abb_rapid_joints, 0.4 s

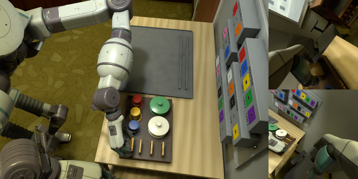R joints 43 103 19 127 -88 74 -138, 576 -395 322, 0 0 -100, 100 0 0, 119, tips 21 -14 152, 30 130 154, 6 130 155. L joints 134 21 -103 116 52 -48 14, 662 -186 74, 53 4 -85, -3 100 3, 35, tips 22 -19 153, 22 -94 154, 9 -55 79. Torso joints 286. Base. Camera 727 -524 1060, -7 54 -84, 99 12 -1
T_ROB_R: MoveAbsJ [43.4,103.3,18.5,127.0,-87.6,73.7,-137.9], vmax, fine, tool0;
T_ROB_R: g_MoveTo 119.0;
T_ROB_R: Set_thumb [21.3,-13.5,151.9];
T_ROB_R: Set_index [30.0,129.6,153.6];
T_ROB_R: Set_middle [5.7,130.3,154.5];
T_ROB_L: MoveAbsJ [134.1,21.4,-103.1,116.4,52.0,-47.8,13.9], vmax, fine, tool0;
T_ROB_L: g_MoveTo 34.7;
T_ROB_L: Set_thumb [21.5,-19.3,153.2];
T_ROB_L: Set_index [21.7,-93.5,154.3];
T_ROB_L: Set_middle [8.8,-55.1,79.1];
Set_torso [285.8];
Set_base [0.0,0.0,0.0];

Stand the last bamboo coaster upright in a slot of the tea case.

T_ROB_R: MoveAbsJ [43.4,103.3,18.5,127.0,-87.7,73.8,-137.8], vmax, fine, tool0;
T_ROB_L: MoveAbsJ [130.1,22.8,-103.1,121.8,35.1,-51.4,18.4], vmax, fine, tool0;
T_ROB_L: g_MoveTo 19.6;
T_ROB_L: Set_thumb [22.5,-39.6,149.6];
T_ROB_L: Set_index [24.1,-74.7,150.8];
T_ROB_L: Set_middle [8.8,-55.1,79.0];
Set_base [0.0,0.1,0.0];
